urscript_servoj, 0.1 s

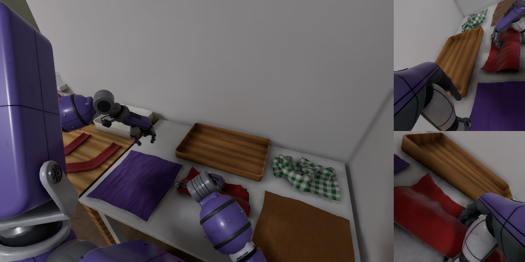R joints 64 39 -44 122 22 -88 52, 511 -139 797, 2 0 -100, 100 0 2, 71, tips 15 3 125, 21 90 126, 4 89 125, -12 89 122. L joints 112 55 -73 102 89 -63 -5, 555 161 932, 0 0 -100, -65 76 0, 21, tips 15 -21 124, 15 -72 125, 6 -44 74, -10 -40 66. Torso joints 344. Base. Camera 72 -302 1468, 71 34 -61, 41 -91 -3
servoj([1.1208, 0.6818, -0.7616, 2.1211, 0.3891, -1.5369, 0.9039]) # right
rq_move(67) # right
set_thumb([0.015, 0.003, 0.125]) # right
set_index([0.021, 0.090, 0.126]) # right
set_middle([0.004, 0.089, 0.125]) # right
set_ring([-0.012, 0.089, 0.122]) # right
servoj([1.9555, 0.9649, -1.2739, 1.7808, 1.5524, -1.0943, -0.0825]) # left
rq_move(198) # left
set_thumb([0.015, -0.021, 0.124]) # left
set_index([0.015, -0.072, 0.125]) # left
set_middle([0.006, -0.044, 0.074]) # left
set_ring([-0.010, -0.040, 0.066]) # left
set_torso([0.344])
set_base([0.000, 0.000, 0.0000])

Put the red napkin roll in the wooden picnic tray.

rq_move(88) # right
set_thumb([0.015, 0.007, 0.125]) # right
set_index([0.021, 0.086, 0.126]) # right
set_middle([0.004, 0.084, 0.125]) # right
set_ring([-0.012, 0.084, 0.122]) # right
rq_move(200) # left
set_index([0.015, -0.071, 0.126]) # left
